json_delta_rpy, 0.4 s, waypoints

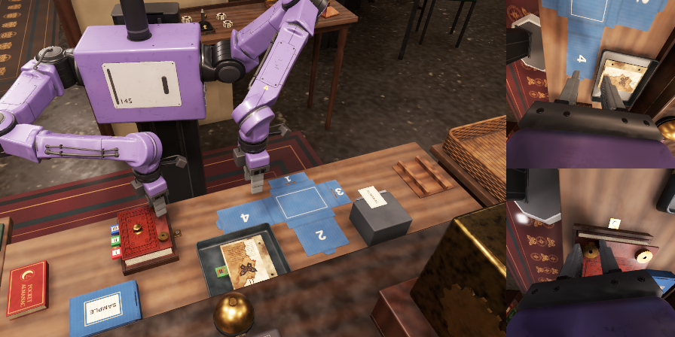R 400 29 76, 0 0 -100, 83 55 0, 33. L 420 293 173, 0 0 -100, 97 26 0, 40. Base. Camera 1093 243 869, -72 5 -69, 7 100 0

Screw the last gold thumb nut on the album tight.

{"right": {"position": {"x": 0.1, "y": 0.1, "z": -0.2}, "rotation": {"roll": 0.2, "pitch": 0.1, "yaw": -39.8}, "grip": 0.00}, "left": {"position": {"x": 0.1, "y": 0.0, "z": 0.0}}, "base": {"forward": -0.1, "left": 0.0, "turn_left": 0.0}}
